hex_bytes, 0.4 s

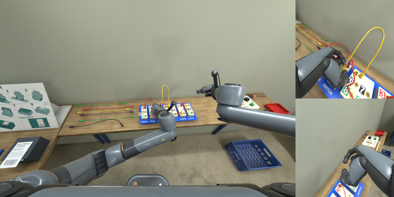R 303 390 414, -40 70 59, 89 16 42, 7, tips 17 29 108, 25 63 109, 6 44 75, -13 40 66. L 95 550 406, 45 70 55, 84 -13 -53, 7, tips 17 -30 108, 25 -63 109, 6 -44 74, -13 -40 66. Base. Head 0 48. Camera 624, 0 74 67, 100 0 0

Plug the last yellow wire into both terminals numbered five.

800800800800800800EC88008008008008008008008008008008008008027FD7F8800800800FCF8037C07FC7FD8357FF800800800800800800800800800800800
